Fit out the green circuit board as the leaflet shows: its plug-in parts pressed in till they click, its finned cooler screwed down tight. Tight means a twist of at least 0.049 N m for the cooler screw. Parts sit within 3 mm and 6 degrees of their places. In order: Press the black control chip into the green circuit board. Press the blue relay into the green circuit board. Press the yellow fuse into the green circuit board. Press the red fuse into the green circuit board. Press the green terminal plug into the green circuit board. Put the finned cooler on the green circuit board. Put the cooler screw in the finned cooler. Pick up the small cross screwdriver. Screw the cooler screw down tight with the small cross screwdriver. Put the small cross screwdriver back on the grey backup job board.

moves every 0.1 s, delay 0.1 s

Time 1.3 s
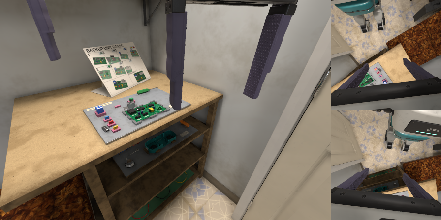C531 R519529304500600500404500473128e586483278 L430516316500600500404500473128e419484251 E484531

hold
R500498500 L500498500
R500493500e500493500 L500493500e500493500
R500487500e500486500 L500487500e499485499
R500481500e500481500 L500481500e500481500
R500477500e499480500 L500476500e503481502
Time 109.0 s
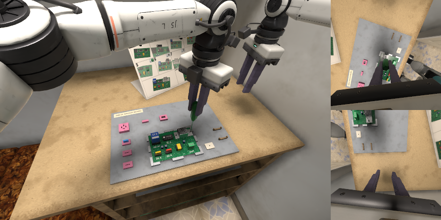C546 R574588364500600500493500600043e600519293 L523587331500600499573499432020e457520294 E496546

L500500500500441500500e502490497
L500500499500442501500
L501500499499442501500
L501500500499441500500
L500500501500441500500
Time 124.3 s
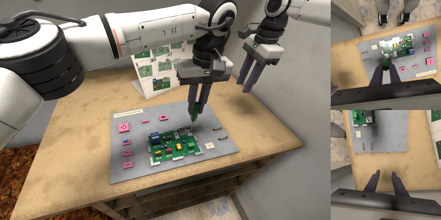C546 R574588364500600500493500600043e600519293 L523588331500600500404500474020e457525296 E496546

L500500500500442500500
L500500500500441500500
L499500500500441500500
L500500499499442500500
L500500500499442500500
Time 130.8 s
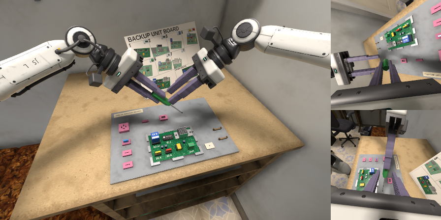C546 R501583343430571495493500600043e602532294 L495584343571571505430571494020e396548286 E496546

R488512499500500501500 L500500500
R495506500500500501460
R499502500501500500460
R500500500501500500460
hold
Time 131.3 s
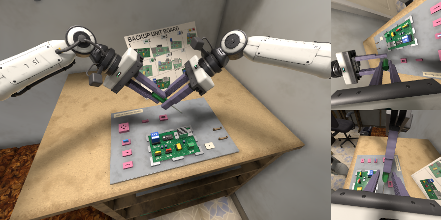C546 R496588343429571495493500600043e599534296 L495584343570571505429571494020e397548286 E496546

hold
R500500500500500500475
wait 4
L500500500500500499524
hold
hold
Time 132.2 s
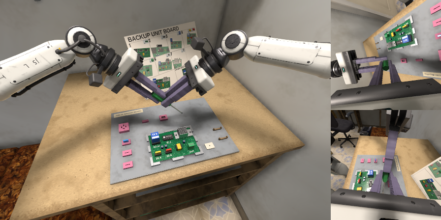C546 R496588343430571495493500600022e599534296 L495584343571571505430571494020e396548286 E496546

hold
hold
hold
hold
hold
L496496500
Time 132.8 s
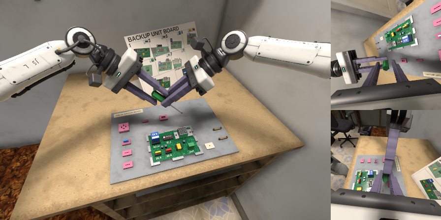C546 R496588343429571495493500600022e599534296 L495584343571570505430571494044e396548286 E496546

L488488499
L477482496500500502500
L467482492500500506500
R503503505500499497500 L459490487499500513500
R510507513501498491500e488491506 L453505479498500520500
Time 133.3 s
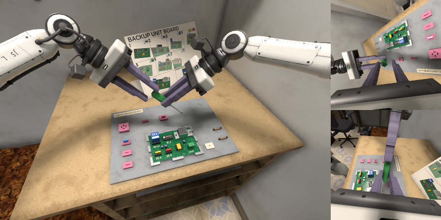C546 R496588343429571495493500600022e599534296 L486577341568573505427568494044e391544282 E496546

R519513523502497484500e478484510 L450515474498501525500
R527518533503497478500 L448518472498501527500
R533520540504496473500 L448517472497500528500
R535520543505495471500 L448516472497500528500
R534520541505495473500 L455513476498500524500e495488494
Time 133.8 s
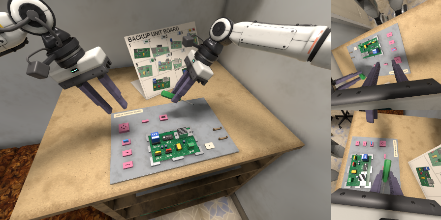C546 R508596357456590495487499599022e584528302 L458583328530595502405530493044e384534276 E496546

R530519537505496475500 L467510483498500517500e496490495
R526521532504497478500 L478507488498501512500
R519530522503498484500 L489503493499501507500
R511537513502498491500 L497501498
R505535507502499496500
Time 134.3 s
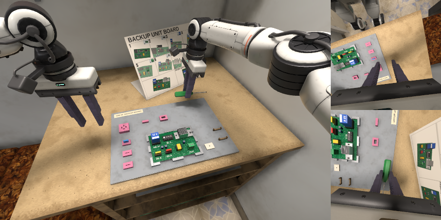C546 R523608375496600498480501598022e555534307 L442588319501600500400501493044e383531274 E496546

R501527502
R500518501 L500500500
R500511500500500500500
R500505500
hold
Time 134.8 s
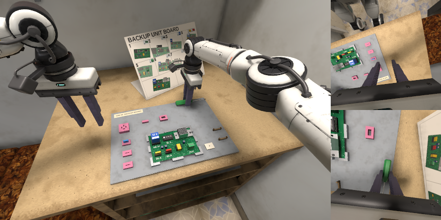C546 R524621377500600500479500598022e549543307 L442588319500600500400500493044e382531274 E496546

hold
R500500500500500500513
hold
hold
hold
hold
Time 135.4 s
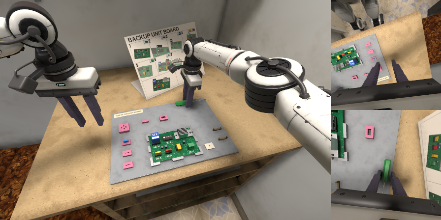C546 R524622377500600500479500598035e549543307 L442588319500600500400500493044e383531274 E496546

hold
R500497500
R500488500
R501477499
R504466495
R508461490e531466500
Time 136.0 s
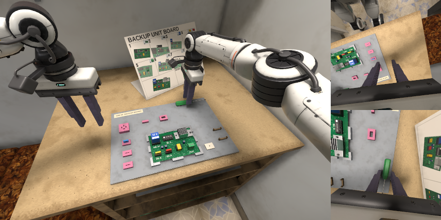C546 R525614376500600500479500598035e551540307 L442588319500600500400500493044e383531274 E496546

R515465482e541463496
R521473474e548467492
R524475470e549471487
R526474468
R522477471
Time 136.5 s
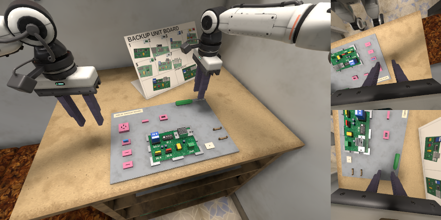C546 R535596364500600501479499598035e575521304 L442588319501600500400501493044e382530274 E496546

R517483478
R510491488
R504497496
R500500499
hold
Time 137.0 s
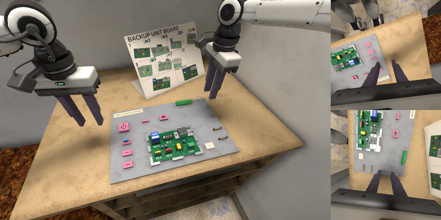C546 R541590356500600500479499598035e588514298 L442588319500600500400500493044e383530274 E496546

hold
hold
hold
hold
hold
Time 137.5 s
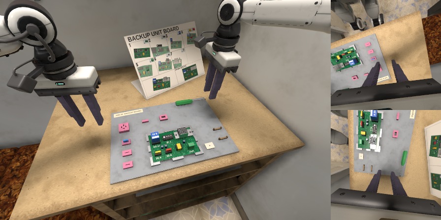C546 R541590356500600500479500598035e587515298 L442588319500600500400500493044e383530274 E496546

hold
hold
hold
